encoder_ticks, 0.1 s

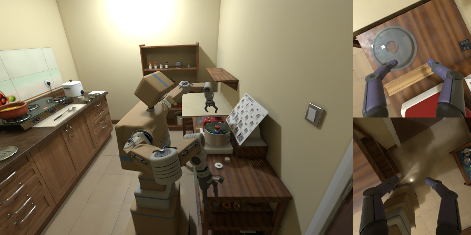R joints 123 48 -110 127 -84 -3 -78, 397 -339 143, 31 -14 -94, -42 -91 0, 57, tips 0 -37 146, 0 37 146. L joints 130 62 -135 69 -77 -4 -104, 421 669 153, 17 39 -90, 95 -30 5, 65, tips 0 42 146, 0 -40 147. Torso joints 406. Base. Camera 337 -877 822, -16 89 -43, 99 16 -4
3444,2594,793,3497,1092,2016,1155,57,0,-37,146,0,37,146,3532,2752,515,2839,1177,1998,869,65,0,42,146,0,-40,147,406,0,0,2048

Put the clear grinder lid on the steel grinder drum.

3444,2594,793,3498,1092,2015,1156,57,0,-38,146,0,36,146,3449,2780,545,2744,1201,1962,838,66,0,42,146,0,-41,147,407,0,0,2048
